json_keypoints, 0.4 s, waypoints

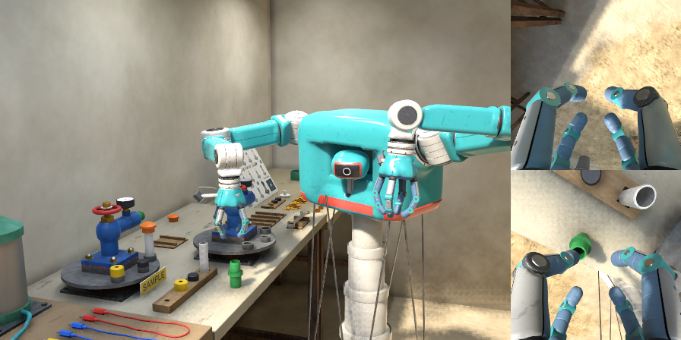R 499 -77 150, 0 0 -100, -98 -21 0, 49, tips 0 -32 123, 30 0 123, 0 31 123, -31 0 123. L 387 379 276, 13 0 -99, -94 -31 -13, 31, tips 0 22 123, 22 0 123, 0 -23 123, -23 0 123. Base. Camera 1398 1103 605, -63 -75 -19, -76 65 -2
{"right": {"points": [498.5, -77.5, 269.6, 532.4, -69.6, 149.6, 464.8, -84.3, 149.5], "thumb": [0.0, -32.0, 123.4], "index": [30.3, 0.0, 123.1], "middle": [0.0, 30.7, 123.1], "ring": [-30.7, 0.0, 123.3]}, "left": {"points": [371.1, 379.6, 394.7, 363.1, 371.6, 272.5, 411.5, 387.4, 279.1], "thumb": [0.0, 22.1, 123.1], "index": [22.3, 0.0, 123.3], "middle": [0.0, -22.7, 123.2], "ring": [-22.8, 0.0, 123.0]}, "base": [0.0, 0.0, 0.000]}

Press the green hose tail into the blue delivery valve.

{"right": {"points": [506.1, -59.4, 224.1, 540.0, -51.5, 104.0, 471.7, -66.6, 104.1], "thumb": [0.0, -31.4, 123.7], "index": [31.3, 0.0, 123.7], "middle": [0.0, 31.1, 122.8], "ring": [-32.2, 0.0, 123.4]}, "left": {"points": [370.9, 379.5, 394.8, 362.8, 371.5, 272.6, 411.4, 387.3, 279.2], "thumb": [0.0, 21.8, 123.4], "index": [22.3, 0.0, 122.6], "middle": [0.0, -22.8, 123.2], "ring": [-22.7, 0.0, 123.0]}}
